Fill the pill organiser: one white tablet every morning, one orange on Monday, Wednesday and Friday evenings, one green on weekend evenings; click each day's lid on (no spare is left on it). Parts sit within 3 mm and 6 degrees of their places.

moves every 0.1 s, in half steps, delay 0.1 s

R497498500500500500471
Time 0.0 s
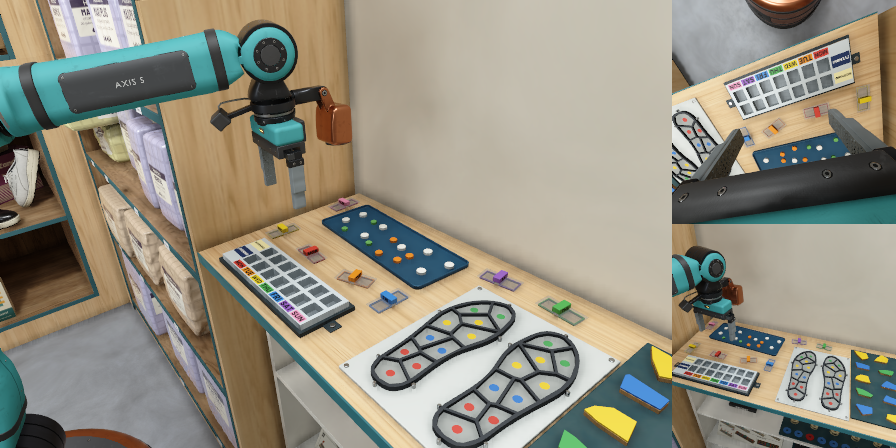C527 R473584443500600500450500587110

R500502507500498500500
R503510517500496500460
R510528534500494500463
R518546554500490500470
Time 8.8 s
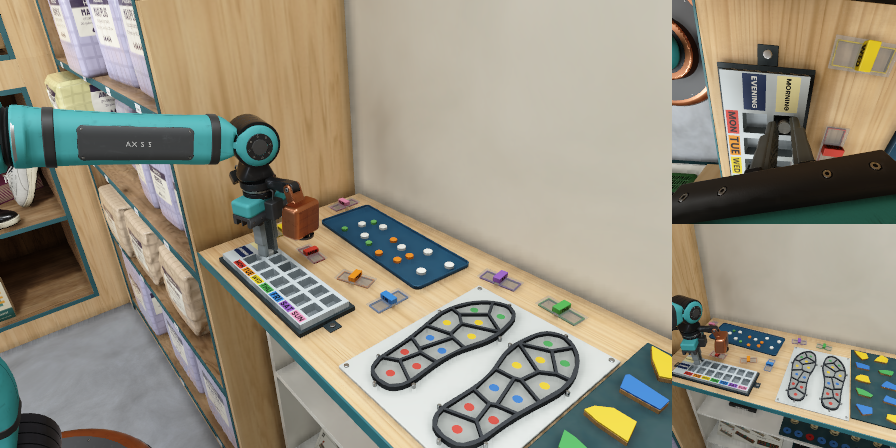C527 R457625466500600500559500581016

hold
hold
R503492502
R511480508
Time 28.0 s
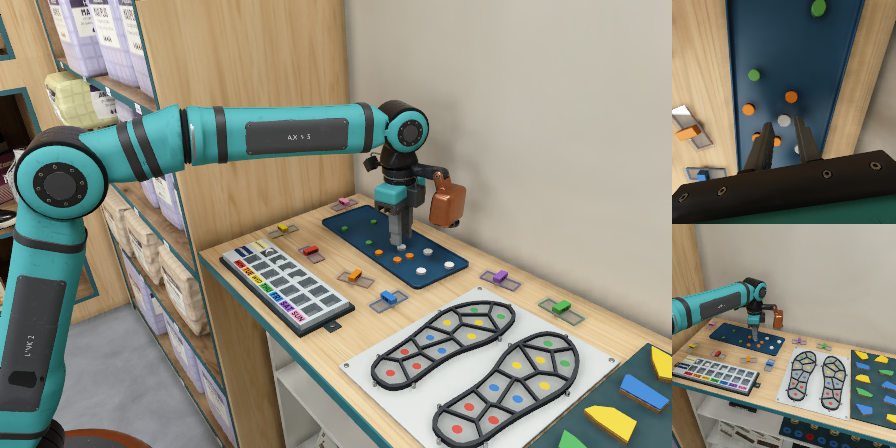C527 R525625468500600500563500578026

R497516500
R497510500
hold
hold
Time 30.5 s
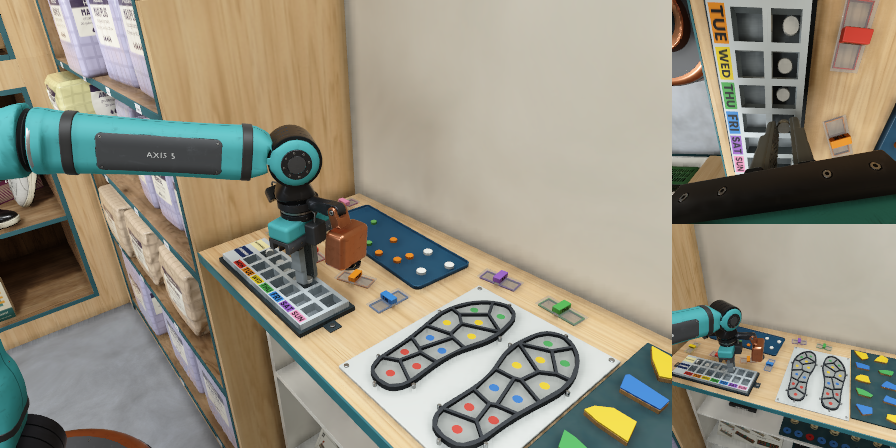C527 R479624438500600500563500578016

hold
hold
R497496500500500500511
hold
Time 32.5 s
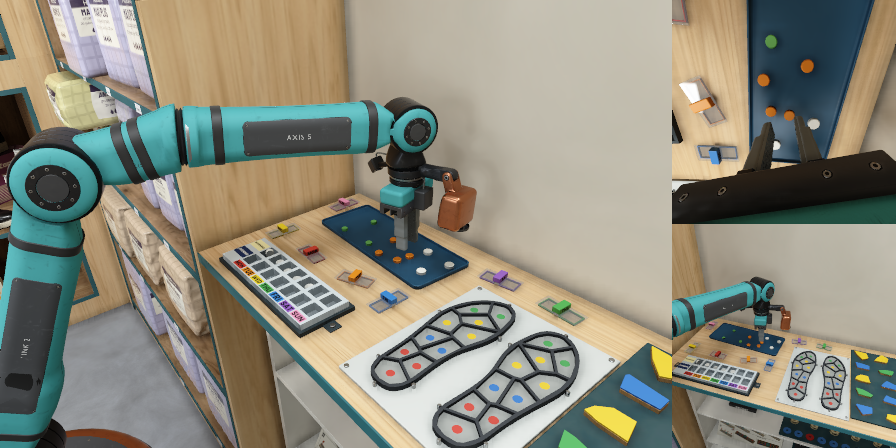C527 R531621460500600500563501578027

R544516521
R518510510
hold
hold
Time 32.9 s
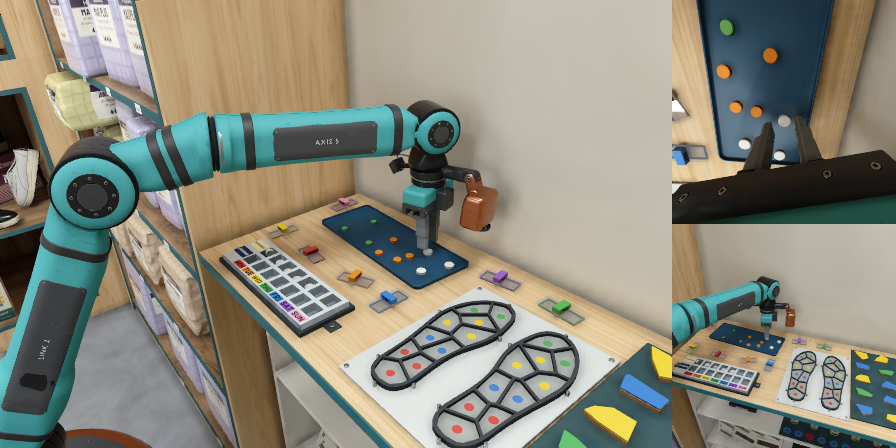C527 R537624463500600500563500578027

hold
R497506500
R497514500
R497520500
R497516500
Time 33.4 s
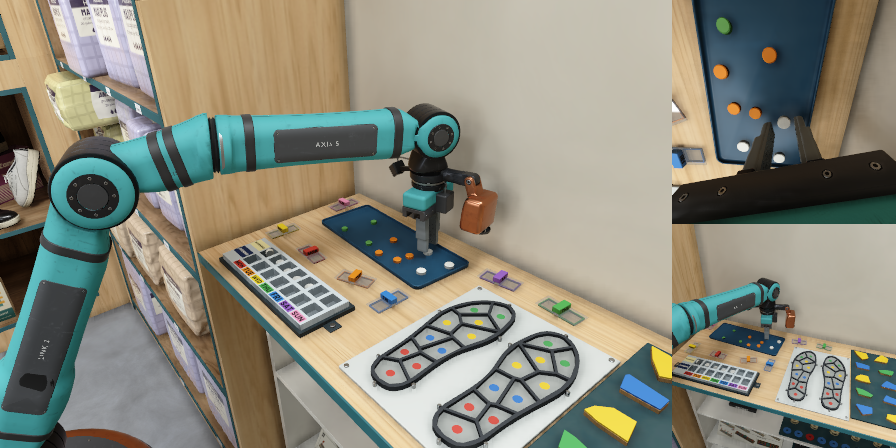C527 R537626463500600500563500578027

R497510500
hold
hold
hold
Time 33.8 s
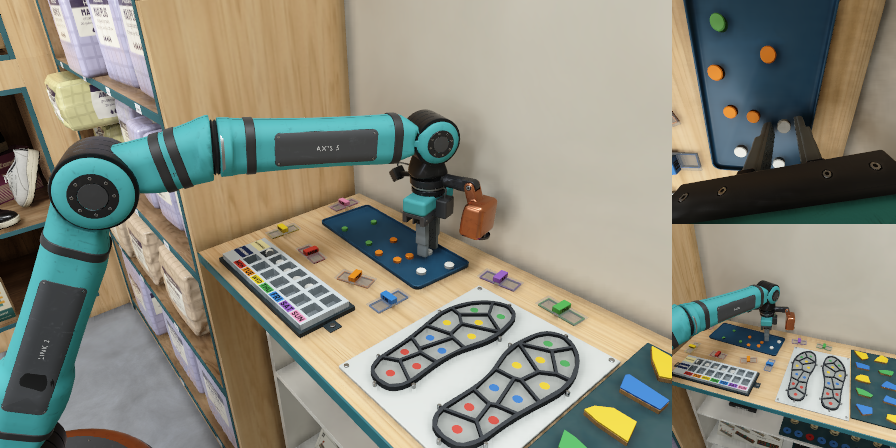C527 R537628463500600500563500578027

R498498499500500500473
hold
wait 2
R494488498
R490474498
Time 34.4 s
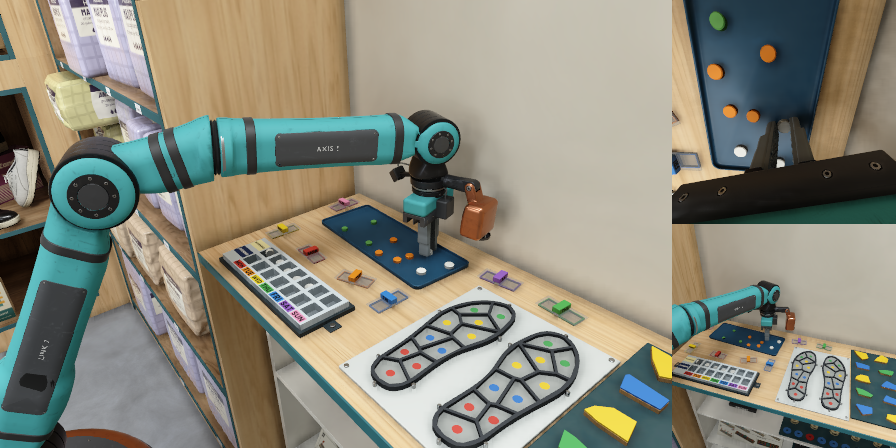C527 R537628463500600500563500578016

R470458484
R441452466
R413456447
R397468438
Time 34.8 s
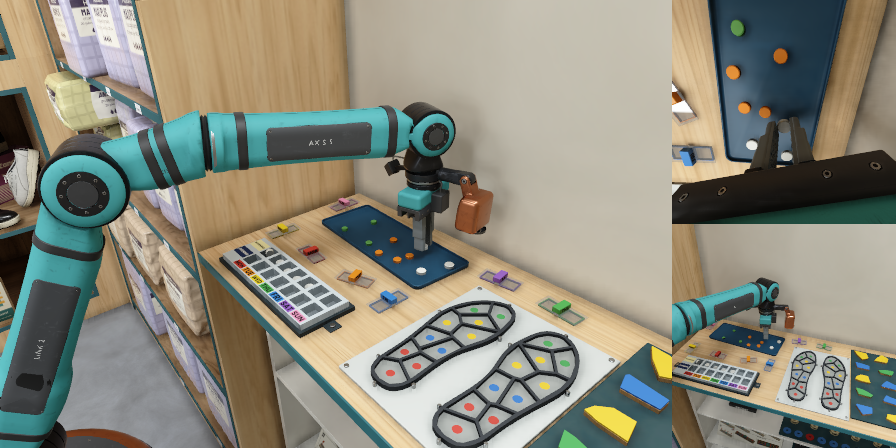C527 R531622459500600500563500578016

R391482436
R389492435
R389498435
R389500432
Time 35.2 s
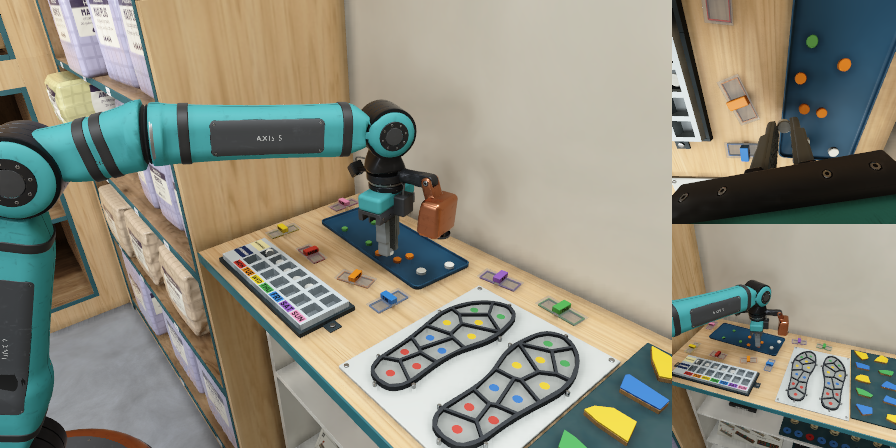C527 R512619447500600500563500578016

R389502435
R394506436
R405510444
R423518453
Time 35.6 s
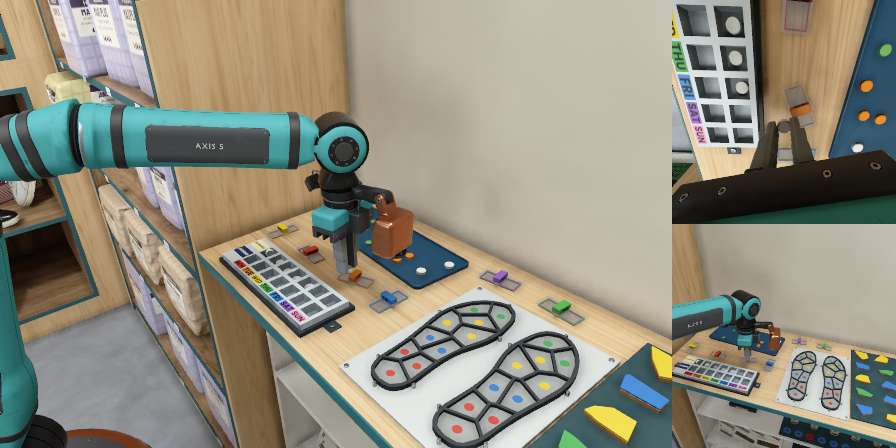C527 R493620435500600500563500578016

R447522468
R473524483
R489518495
hold
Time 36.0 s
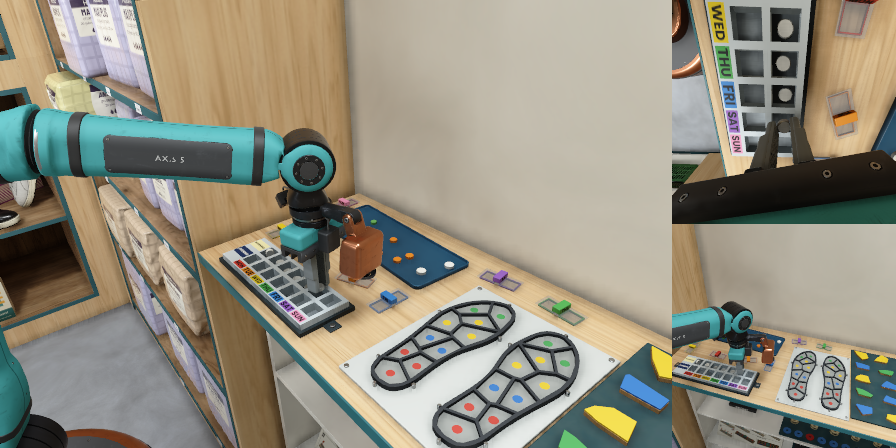C527 R484624430500600500563500578016

hold
hold
hold
R497496500501500498511
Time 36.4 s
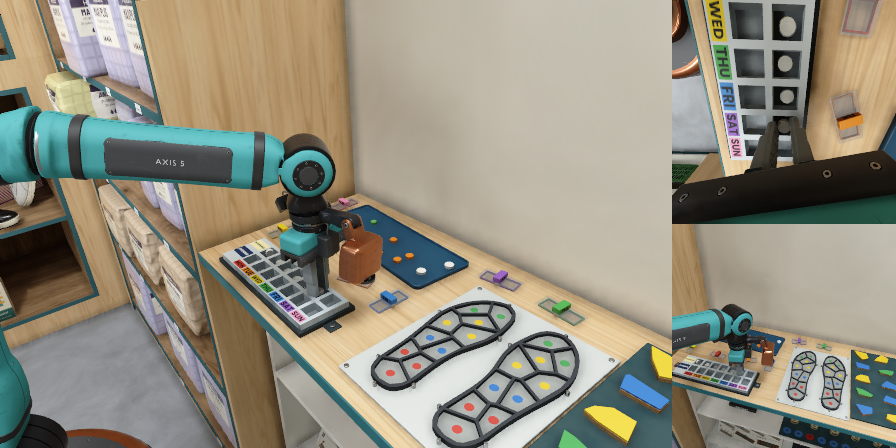C527 R484625430500600500563500578016

hold
hold
hold
R500496503
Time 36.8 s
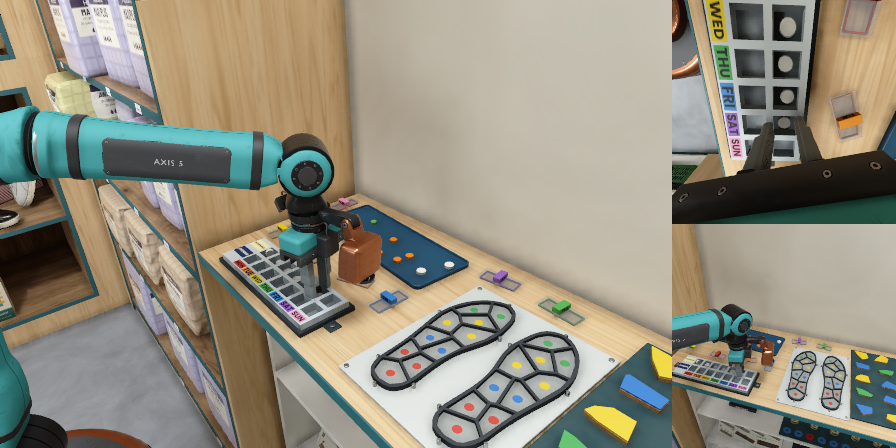C527 R484625430500600500563499578027

R509486504500502500500
R525476510500506500500
R557470520500514500500
R590474531500522500500
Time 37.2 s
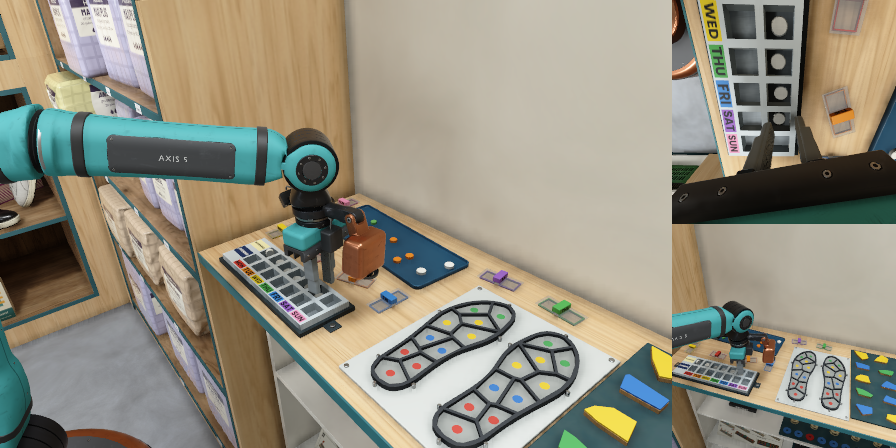C527 R488622432500600500565499576027

R615482539500526500500
R622492541500528500500
R622496541500528500500
R621500540500526500500
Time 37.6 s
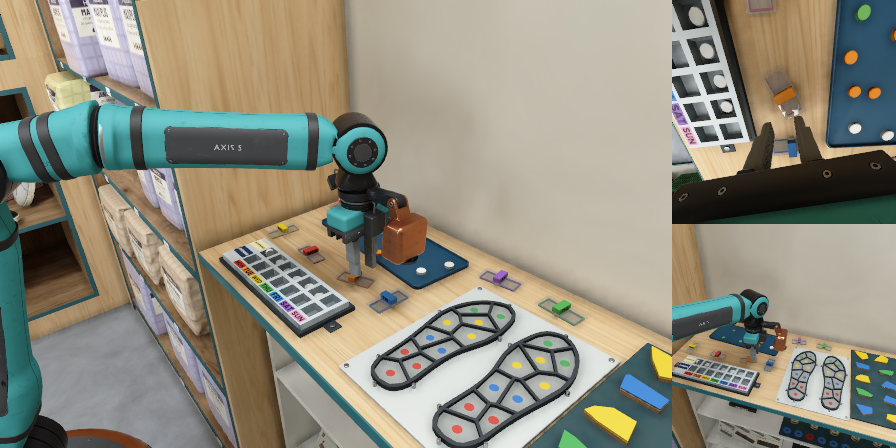C527 R510620439500600500577500564027

R615504539500526500500
R601512537500524500500
R574516527501518498500
R542518517501510498500
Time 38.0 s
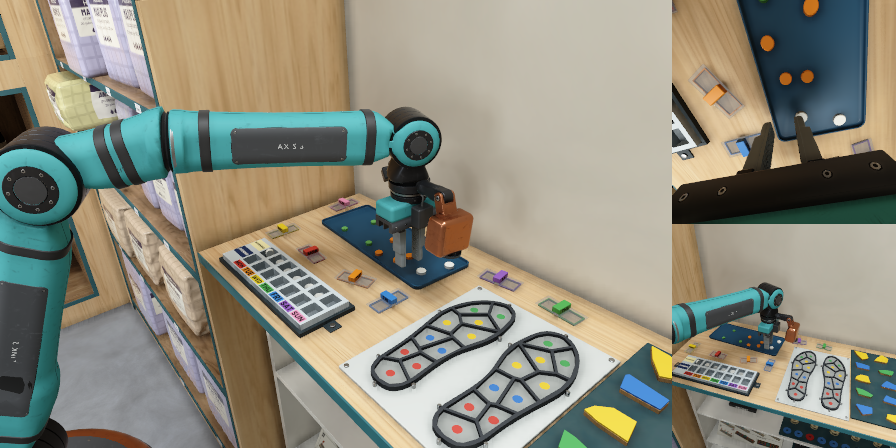C527 R529622445499600500586501551027

R515510506
R503504502
hold
hold
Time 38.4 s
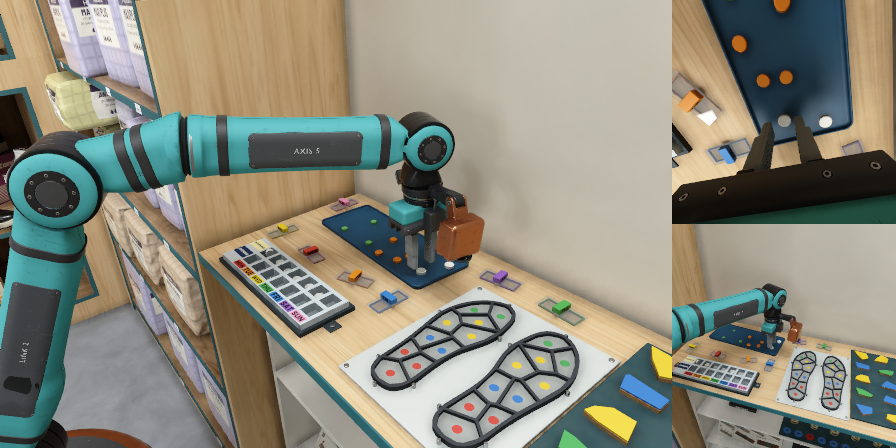C527 R531624446500600500587500550027

hold
R497506500
R497514500498500499500
R497518500
R497514500
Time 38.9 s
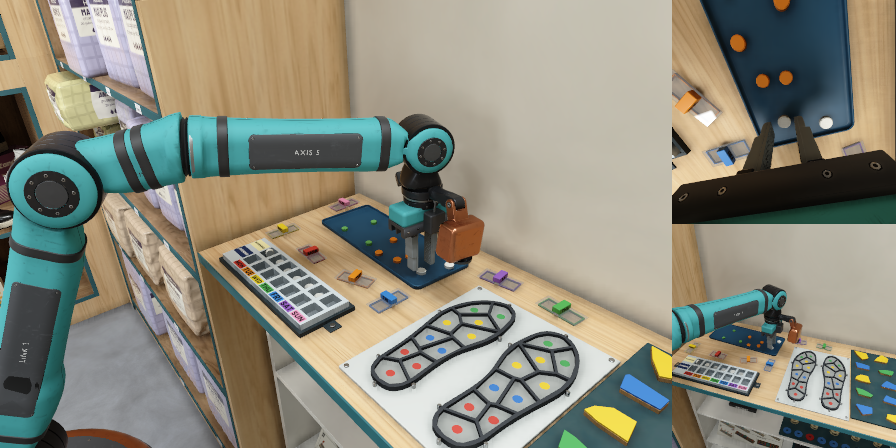C527 R531626446500600500587500550027

R497508500
R497504500
hold
R497498500500500500473
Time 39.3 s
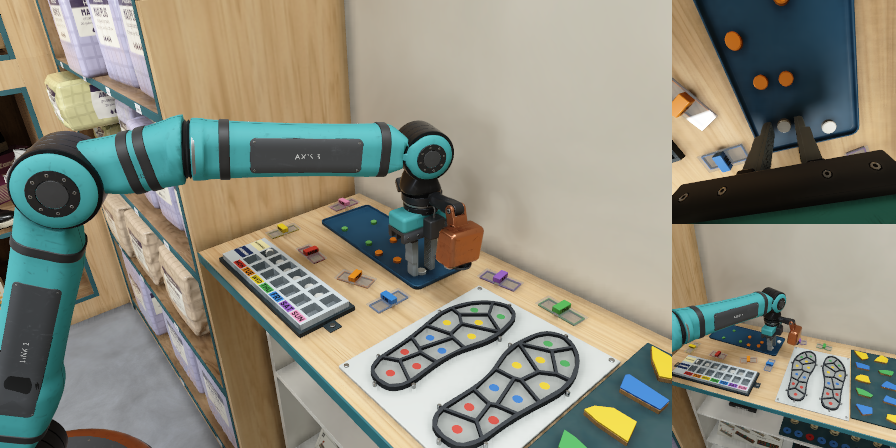C527 R531628446500600500587500550027

hold
hold
hold
R497494500
R493482500
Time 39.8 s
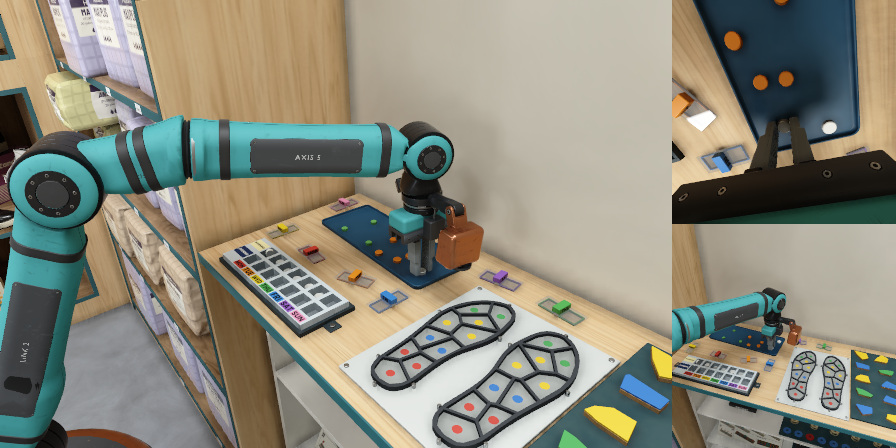C527 R531628446500600500587500550016

R486466495
R459454481
R430450464
R406462449
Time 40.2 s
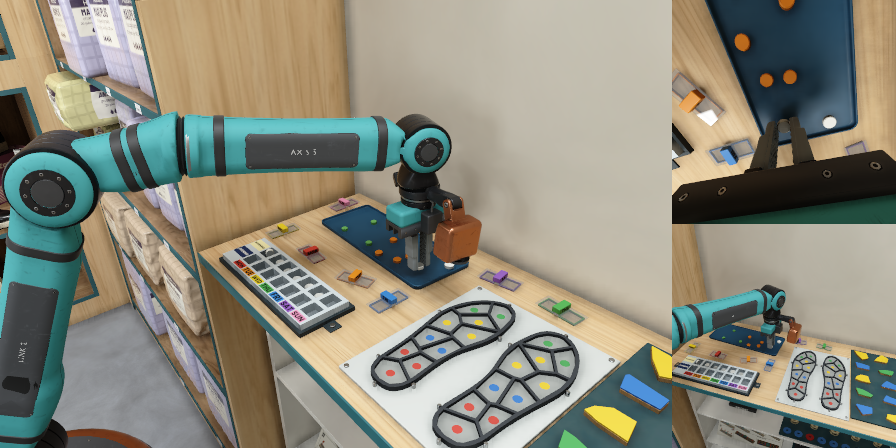C527 R528623444500600500587500550016

R394474443
R390492440
R389498442
R392504444
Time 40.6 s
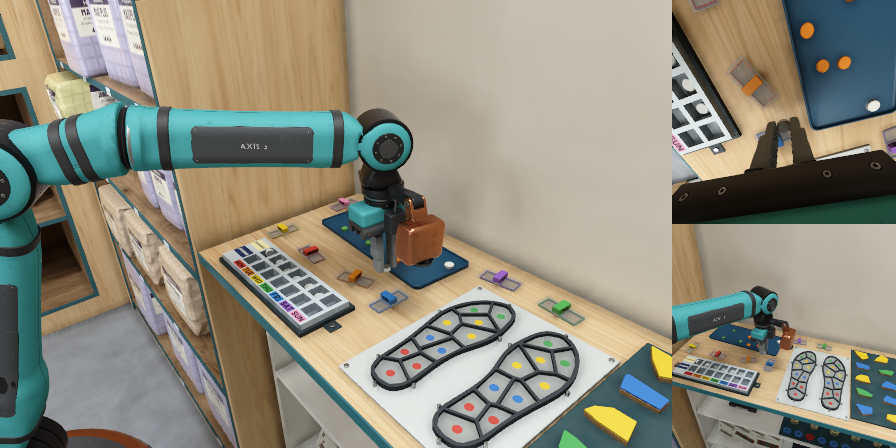C527 R509619434500600500587500550016

R400508447
R417516454
R435522467
R462524481
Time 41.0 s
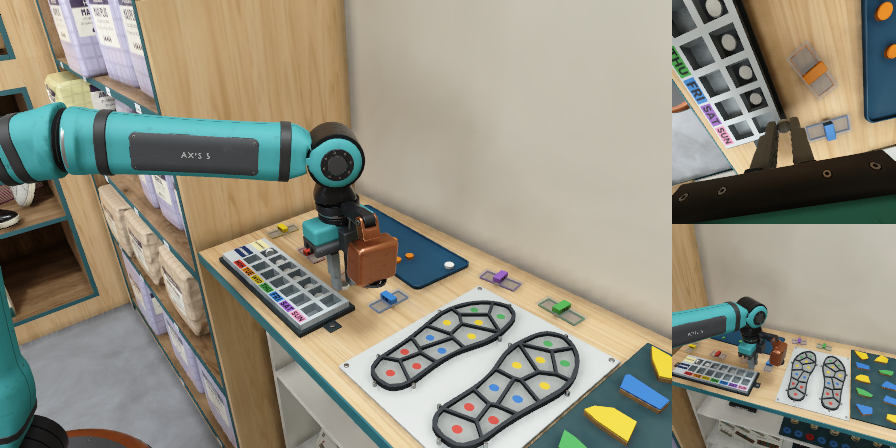C527 R493621425500600500587500550016

R481522492
hold
hold
hold
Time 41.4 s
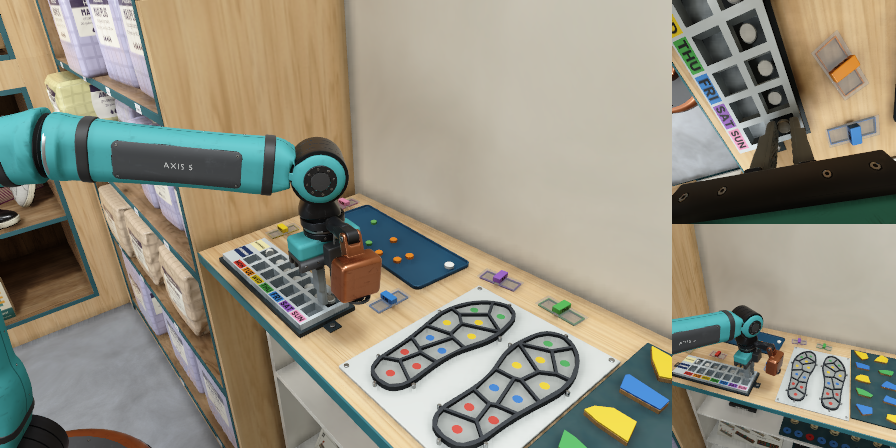C527 R489625423500600500587500550016

hold
R497498500500500500510
R497498500500500500508
hold
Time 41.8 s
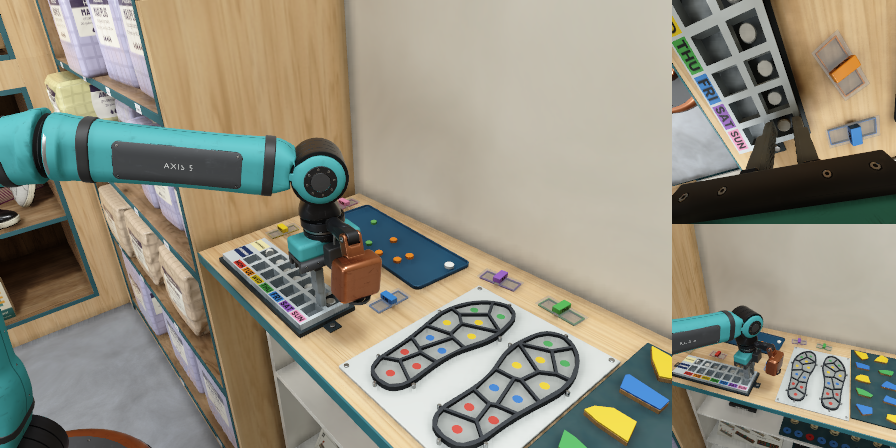C527 R489625423500600500587500550026

hold
R502492504500504500500
R508480510500508500500
R525474527500522500500
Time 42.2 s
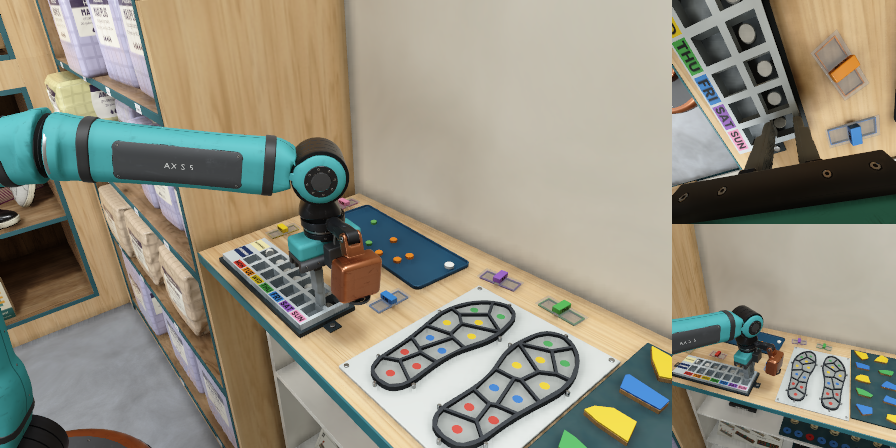C527 R490624423500600500588500548024

R546472549500540500500
R568478567500556500500
R577486578500562500500
R580492581501564498500
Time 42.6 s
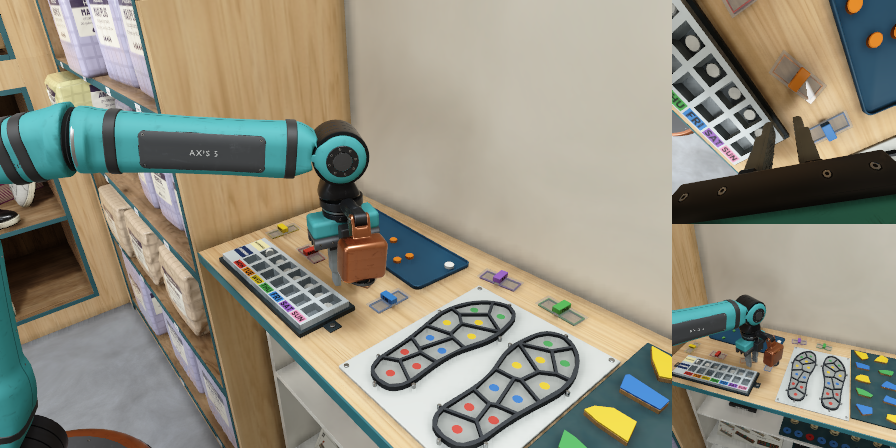C527 R501620434500600500598500521024

R581494583501564498500
R584496583501564498500
R583500584500564500500
R577506578500562500500
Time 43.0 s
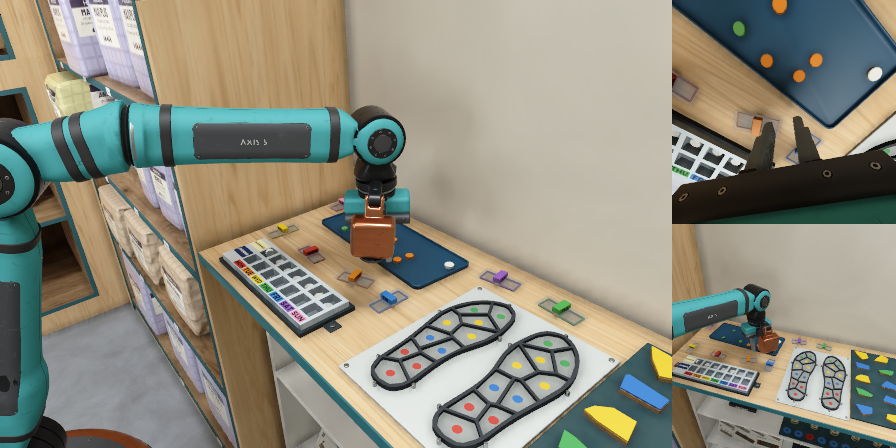C527 R516620448500600500598500481024

R570510571500558500500
R553514554501548498500
R534516536501532498500
R515512518
